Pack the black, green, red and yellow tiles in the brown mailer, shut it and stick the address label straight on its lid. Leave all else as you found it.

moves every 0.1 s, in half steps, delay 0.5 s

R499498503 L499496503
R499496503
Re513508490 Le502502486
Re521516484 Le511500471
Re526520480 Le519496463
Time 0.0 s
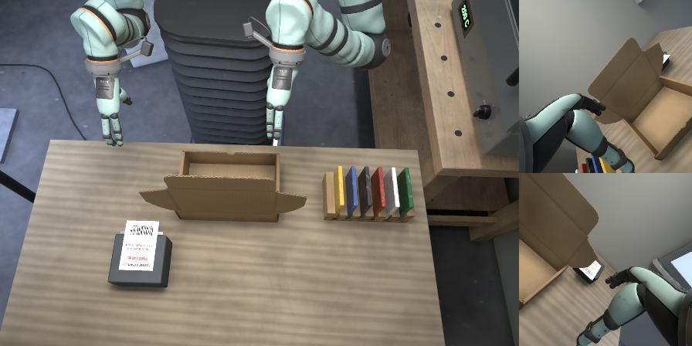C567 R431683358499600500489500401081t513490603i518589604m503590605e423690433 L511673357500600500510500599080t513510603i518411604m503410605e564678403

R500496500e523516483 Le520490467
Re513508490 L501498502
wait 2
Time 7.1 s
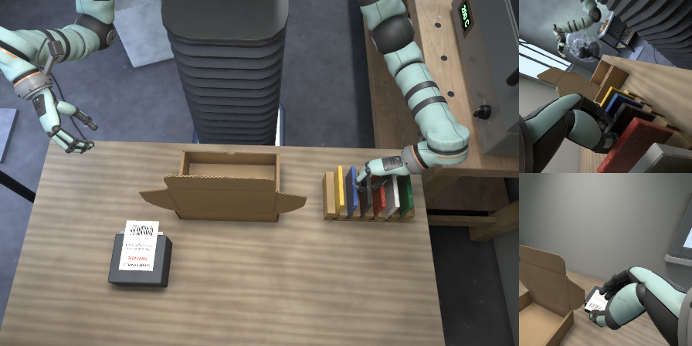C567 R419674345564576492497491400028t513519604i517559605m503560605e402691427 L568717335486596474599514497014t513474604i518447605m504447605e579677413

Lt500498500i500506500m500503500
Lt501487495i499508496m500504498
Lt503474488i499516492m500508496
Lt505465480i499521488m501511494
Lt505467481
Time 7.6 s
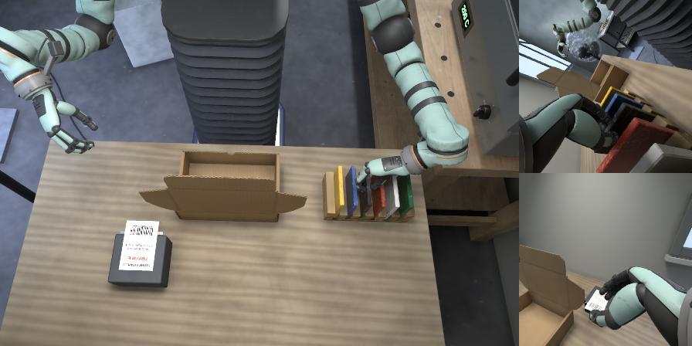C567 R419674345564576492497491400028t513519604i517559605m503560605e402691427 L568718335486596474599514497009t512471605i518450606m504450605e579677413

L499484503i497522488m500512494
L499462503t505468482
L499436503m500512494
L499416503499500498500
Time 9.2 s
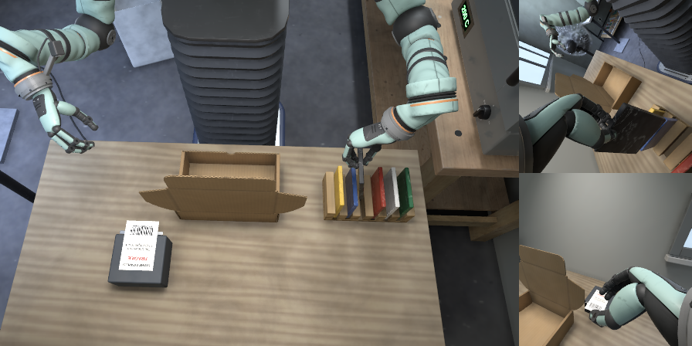C567 R419674345564576492497491400028t513519604i517559605m503560605e402691427 L553685336515595473599484498004t513469604i519453605m504451605e587668408

L396522507499500474500e415494457
L396522507499502474500e406492461
L397524509498502475500e400490468
L398528508498500475500e394486477
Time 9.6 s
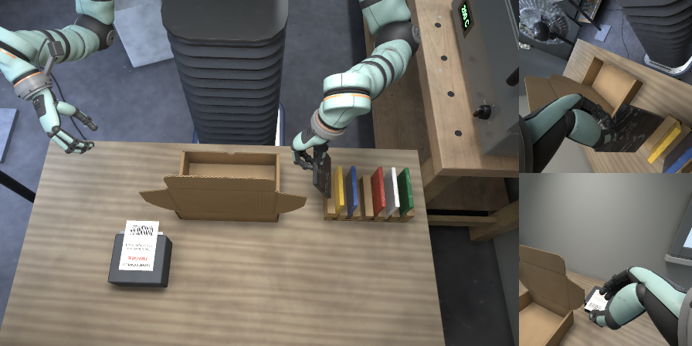C567 R419674345564576492497491400028t513519604i517559605m503560605e402691427 L530689337538589473592460498004t513469604i519453605m504451605e575668399

R502496504 L414540508498500475500e404482482
L440558507499500478500e427484489
L468574506499500483500e446498502
L491580504499502487500
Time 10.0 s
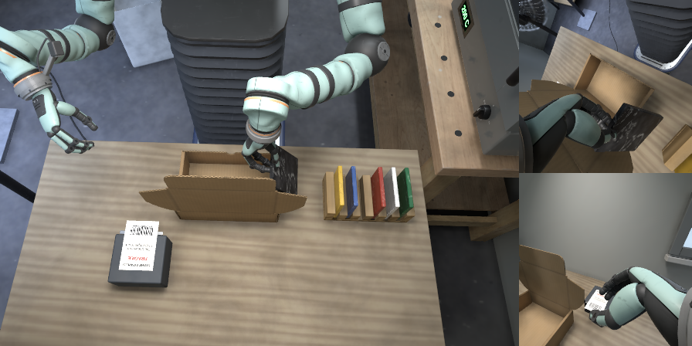C567 R419674345564576492497492400028t513519604i517559605m503560605e402691427 L507695338555579473581442498004t513469604i519453605m504452605e556667389

L504574505500502491500
L509560505499500494500
L508538503500500496500
hold
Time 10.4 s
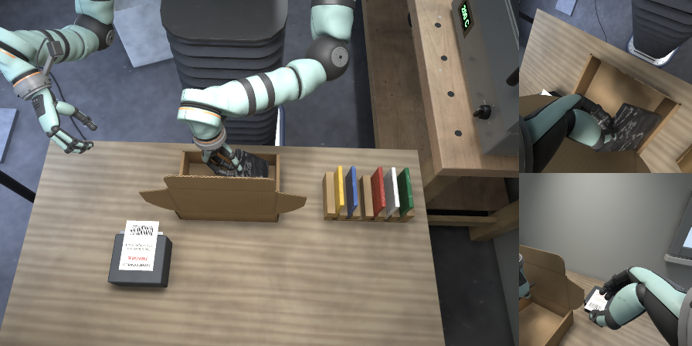C567 R418674345564576492497491400028t513519604i517559605m503560605e402691427 L489704339570566472568427499004t513469604i519453605m504452605e536663385

hold
hold
hold
hold
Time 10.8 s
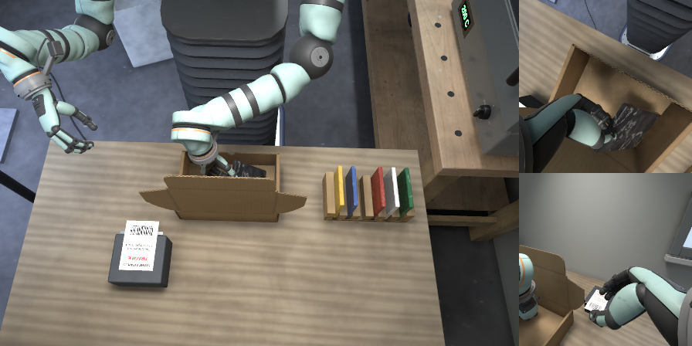C567 R419674345564576492497491400028t513519604i517559605m503560605e402691427 L488720339575559472562421499004t513469604i519453605m504452605e530666388

hold
L503496503
hold
L502496504
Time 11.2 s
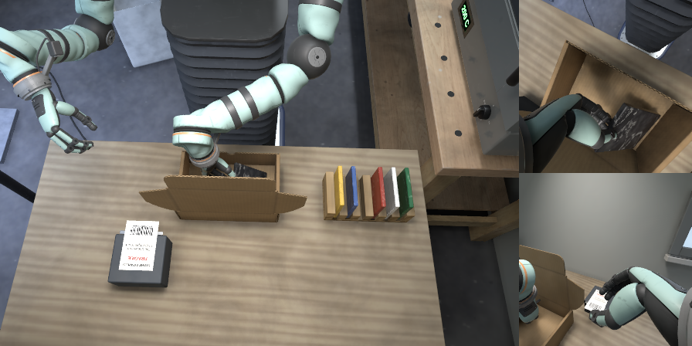C567 R418674345564576492497491400028t513519604i517559605m503560605e402691427 L488722339576559472561421498004t513469604i519453605m504452605e529666388

L502496504
hold
L503498503t505469483i497521489m500510495
L503512503499500498500t505472486i498518491m500509496
L501526502499500494500t504475488i498517492m500508496
L490534502500500489500t503477489i498516493m500507497
L482538504501500487500t502478490i501515494m500505498
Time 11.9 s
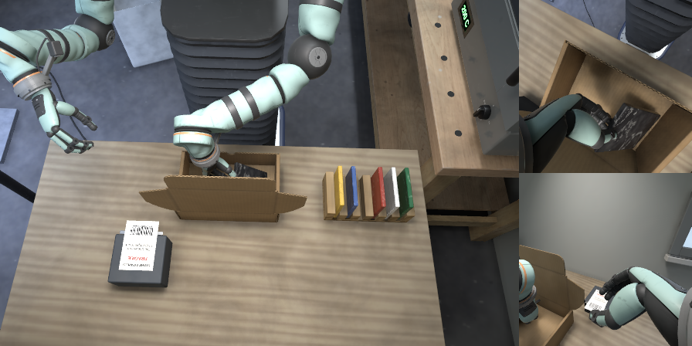C567 R418674345564576492497491400028t513519604i517559605m503560605e402691427 L489723340576559472561421498004t513469604i519453605m504452605e529666388

L478536505500500489500t502479491i502514494m500505498e428476510
L479532503t503480492i502514494e432474510
L485524500499500503500t502481492e458484510
L490516502499502512500t502482493i500514494m500508496e496498500
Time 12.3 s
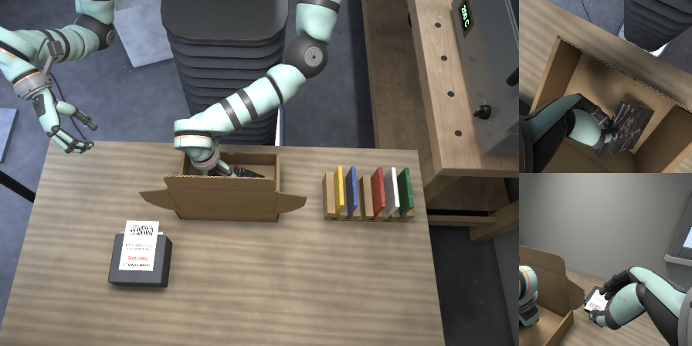C567 R419674345564576492497491400028t513519604i517559605m503560605e402691427 L489727339577557472559419498004t514469604i515452605m504453604e527666389

L495510502500502524500e542508486
L499506503501500532500t503483493e565510480
L500506504502500534500
L499506503503500536500t504484494i500514494m500511495
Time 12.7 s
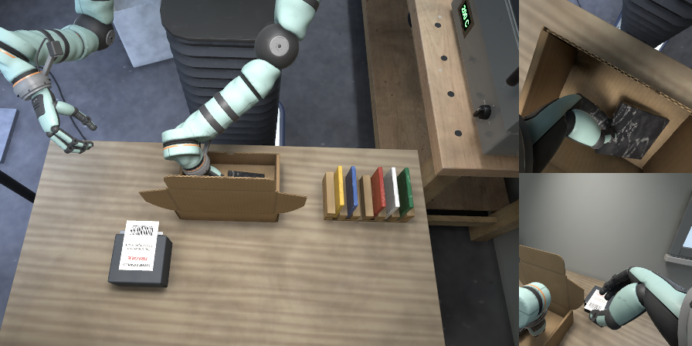C567 R418674345564576492497491400028t513519604i517559605m503560605e402691427 L484735340581552472553415498005t513468604i517452605m504451606e512662391

L499504503501500537500
L501504502501500537500
L505502502501500537500
L507500501503500536500t503482493i498513495m501504498
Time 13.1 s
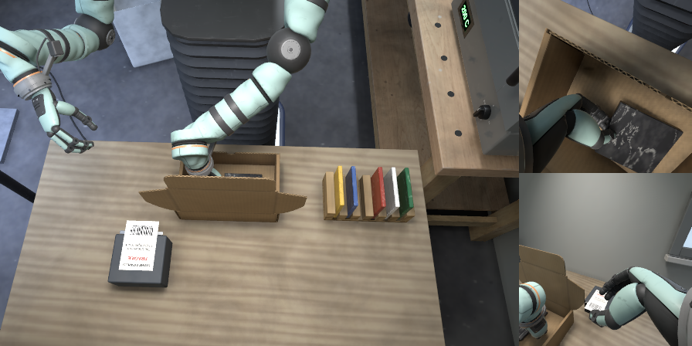C567 R419674345564576492497491400028t513519604i517559605m503560605e402691427 L482738340571565472567426498005t511468603i517451606m504449607e518663389

L507498501501500528500t502491496i499506498m500499500
L506498499500500520500
L504500500500500511500t502490496
Lt502490496i499508497m500501500
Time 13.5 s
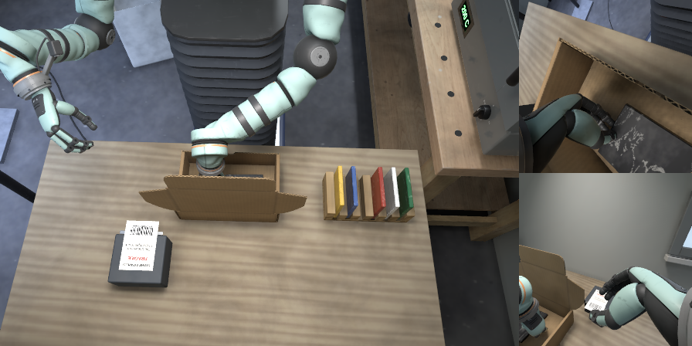C567 R418674345564576492497491400028t513519604i517559605m503560605e402691427 L481740340552581472584446498000t513463602i518457604m503456603e532666388

Lt502494498i499505498
Lt501499500i499502499m500499501
L500500500t501500500i499501500m500498501
L491496500t501502501i500499500m500497501
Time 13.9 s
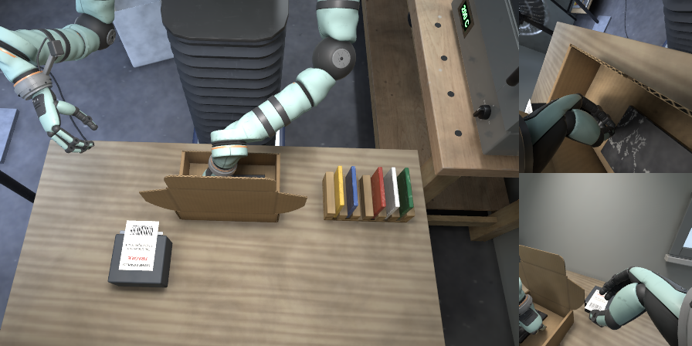C567 R419674345564576492497491400028t513519604i517559605m503560605e402691427 L481740340536589473592462498000t512462602i518457604m504456603e542669389

L483484501t501507501i500494500m500494501
L490454502t501510502i500491501m500493501
L506424504501500502500i500492501m500494501
L533412505501500506500t500506501
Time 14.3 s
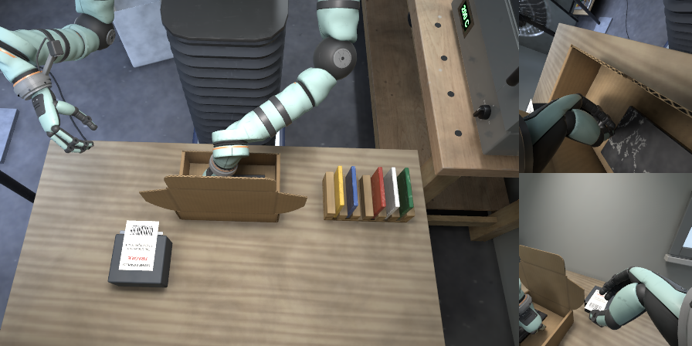C567 R418674345564576492497491400028t513519604i517559605m503560605e402691427 L481740340535589473593463497000t512463602i518456604m503456604e543669390

L559412504500500511500
L574418504501500513500
L582424503501500513500
L591438499501500513500
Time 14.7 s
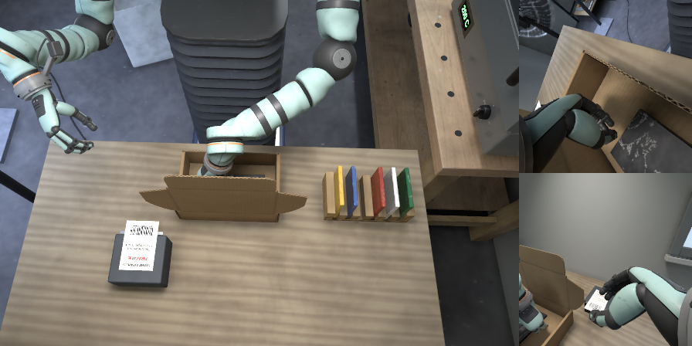C567 R418674345564576492497491400028t513519604i517559605m503560605e402691427 L479733340535590473593463498008t513470604i518450605m503449605e543668388

L599454497502500514500
L606472497502500514500
L608486496502500514500
L610494492501500513500
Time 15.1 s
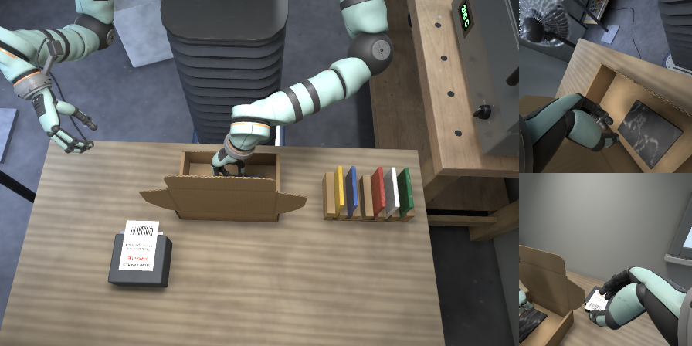C567 R419674345564576492497491400028t513519604i517559605m503560605e402691427 L491715341528592473596471497015t513474605i518447605m503447605e560663387

L610496492499500513500
L609498493500500515500
L609498493502498514500
L609496493501498513500
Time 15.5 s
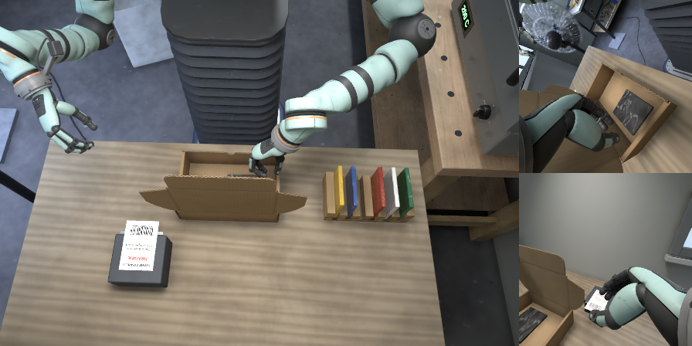C567 R419674345564576492497491400028t513519604i517559605m503560605e402691427 L512707340517595473598481497015t513474605i518447605m503447605e580657394

L607498494499500513500
L607498494499500513500
L607498494501500513500
L607498494501500513500
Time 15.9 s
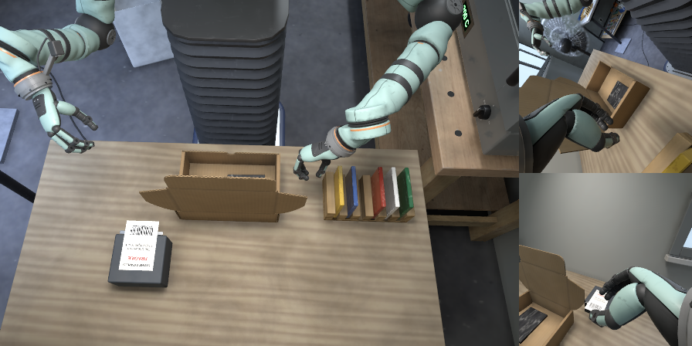C567 R419674345564576492497491400028t513519604i517559605m503560605e402691427 L536707338506596474600493497015t513474605i518447605m503447605e595655406

L606498492499500512500
L602502494500500509500
L592508494501500508500
L571516497
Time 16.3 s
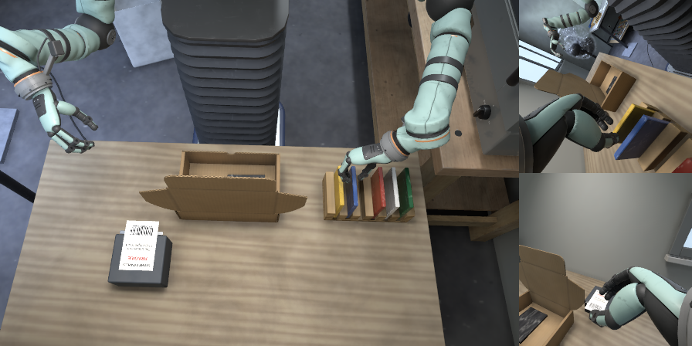C567 R419674345564576492497491400028t513519604i517559605m503560605e402691427 L560706337496596474600503497015t513474605i518447605m503447605e601653414

L546518499
L522510501
hold
L496496502499500498500
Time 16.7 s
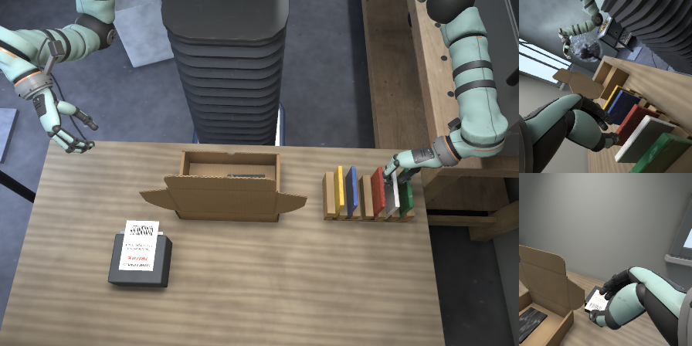C567 R419674345564576492497491400028t513519604i517559605m503560605e402691427 L583707335487596474599513497015t513474605i518447605m503447605e601653413

hold
L499498503
L496510502
L494522501
